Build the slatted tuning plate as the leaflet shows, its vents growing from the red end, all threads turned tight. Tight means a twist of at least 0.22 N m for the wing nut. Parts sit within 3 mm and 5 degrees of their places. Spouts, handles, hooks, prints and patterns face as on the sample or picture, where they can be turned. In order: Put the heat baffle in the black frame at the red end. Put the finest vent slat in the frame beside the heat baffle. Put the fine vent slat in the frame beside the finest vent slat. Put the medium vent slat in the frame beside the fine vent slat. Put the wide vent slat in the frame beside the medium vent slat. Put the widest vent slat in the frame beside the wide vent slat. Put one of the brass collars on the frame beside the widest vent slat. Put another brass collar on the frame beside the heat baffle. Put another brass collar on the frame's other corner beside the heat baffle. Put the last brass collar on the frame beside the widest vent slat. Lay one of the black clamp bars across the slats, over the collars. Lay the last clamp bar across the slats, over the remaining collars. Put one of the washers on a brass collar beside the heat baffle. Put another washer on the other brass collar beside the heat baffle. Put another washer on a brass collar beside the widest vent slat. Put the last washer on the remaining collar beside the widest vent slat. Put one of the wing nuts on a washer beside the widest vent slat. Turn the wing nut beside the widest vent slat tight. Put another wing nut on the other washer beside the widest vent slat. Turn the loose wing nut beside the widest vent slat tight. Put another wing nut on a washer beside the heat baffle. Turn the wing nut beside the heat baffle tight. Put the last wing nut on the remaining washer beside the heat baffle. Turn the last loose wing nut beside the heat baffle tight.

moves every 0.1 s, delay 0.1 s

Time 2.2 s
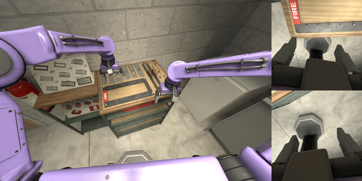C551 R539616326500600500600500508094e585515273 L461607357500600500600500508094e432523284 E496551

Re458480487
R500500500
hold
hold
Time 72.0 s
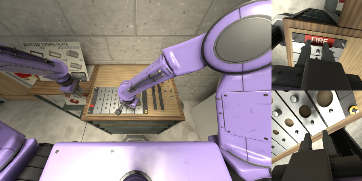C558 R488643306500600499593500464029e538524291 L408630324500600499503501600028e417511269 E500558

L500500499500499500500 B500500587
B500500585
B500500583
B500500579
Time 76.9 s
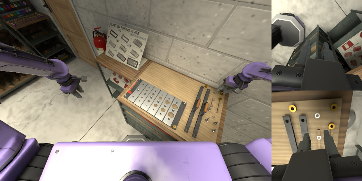C558 R654639338504599509589501454034e624551263 L409630324500600500503500600028e418511271 E500558

R535514507501501498500
R520516504
R507510502
hold
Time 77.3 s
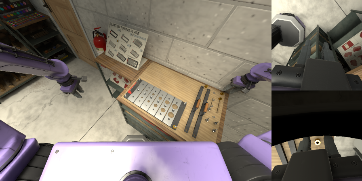C558 R665645340505599510588500453034e624557268 L409630324500600499503501600028e418511271 E500558

hold
R500500500
hold
hold
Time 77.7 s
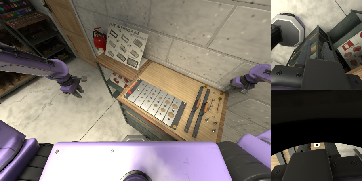C558 R666645341506599510588500453034e624557268 L409630324500600499503501600028e418511272 E500558

R501505501
R501511501
R501517502
R501520503499500501500
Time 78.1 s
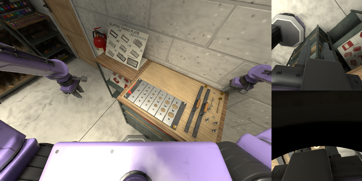C558 R666648341506599510588500453034e624559270 L409630324500600499503501600028e418511272 E500558

R501521503
R501519502
R500514501
R500509501
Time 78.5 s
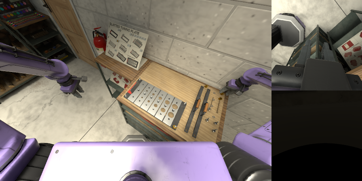C558 R666654342505599509588500453034e623562273 L409630324500600499503501600028e418511271 E500558

hold
R500502500
hold
R500500500500500500478
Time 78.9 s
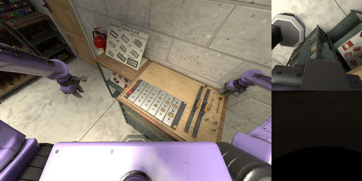C558 R666657342505599509588500453034e623563274 L409630324500600499503501600028e418511271 E500558

hold
hold
hold
R499499500
R496493500500499500500
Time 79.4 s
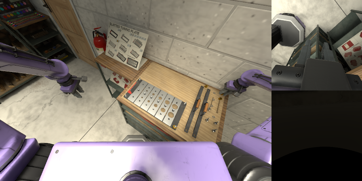C558 R666657342505599509588500453019e623563274 L409630324500600499503501600028e418511271 E500558

R491486502500498500490
R478483505500496500500
R463484508500493500500
R448488511500490500500e498479493
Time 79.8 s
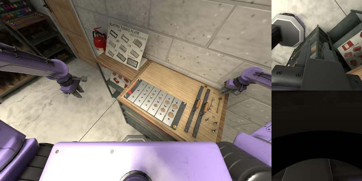C558 R660652343505599510590500457019e622558272 L409630324500600499503501600028e418511272 E500558

R439491513500488500500
R435493513500487500500
R434494514500487500500
R434494513500487501500e488483510
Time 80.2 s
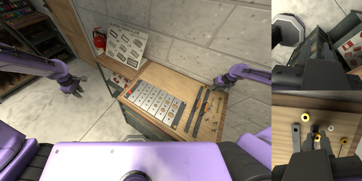C558 R638649348504599511596499471019e620550272 L409630324500600499503501600028e418511271 E500558

R434494514500487501500e486485513
R434494514500487501500e485486514
R435494514500487500500e482487518
R434494514500487500500
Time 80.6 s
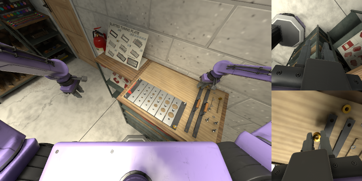C558 R614647353502599511599500487019e614545278 L409630324500600499503501600028e418511271 E500558

R434493514500487500500
R434493513500487501500
R434493514500487501500e476493521
R434494513500487501500e476496521
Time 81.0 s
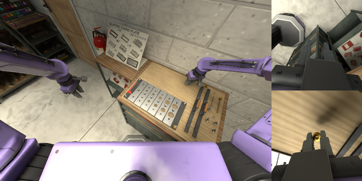C558 R591644358500599511600500503019e605540285 L409630324500600499503501600028e418511271 E500558

R435494514500487500500
R435494514500487500500
R434494514500487501500
R434494514500487501500
